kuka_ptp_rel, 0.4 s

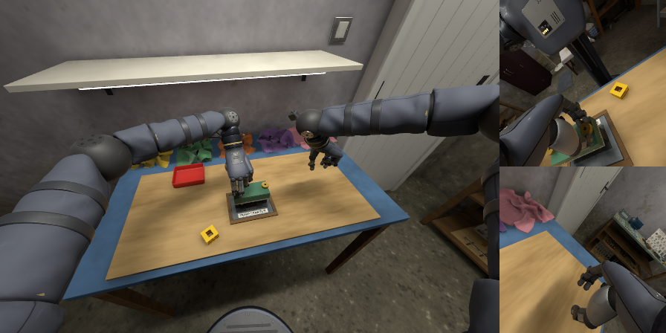R joints -63 147 53 98 81 -90 131, 566 -266 148, 0 0 -100, 33 -94 0, 36, tips 15 22 124, 24 72 125, 6 72 125, -10 40 66, -21 39 60. L joints 90 14 -95 67 127 -98 -110, 492 32 122, 0 0 -100, 96 27 0, 18, tips 15 -30 125, 24 -64 126, 6 -63 125, -10 -41 65, -21 -40 59. Torso joints 642. Base. Head -2 43. Camera 133 -4 559, 73 -2 -69, -3 -100 0

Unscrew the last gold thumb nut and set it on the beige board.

R: PTP_REL {A1 0.39, A2 -0.03, A3 -0.29, A4 -0.01, A5 0.27, A6 0.19, A7 -0.20}
R: GRIP(35.9)
L: PTP_REL {A1 2.04, A2 14.61, A3 -2.14, A4 19.08, A5 -1.59, A6 30.34, A7 40.50}
L: GRIP(2.3)
L: SET_thumb({thumb_x 0.6, thumb_y -8.9, thumb_z -3.8})
L: SET_index({index_x -1.1, index_y 5.4, index_z -2.1})
L: SET_middle({middle_x 0.0, middle_y 4.6, middle_z -2.3})
L: SET_ring({ring_x 0.0, ring_y 0.0, ring_z -2.8})
L: SET_little({little_x 0.8, little_y -1.0, little_z -2.6})
SET_torso({t1 -1.9})
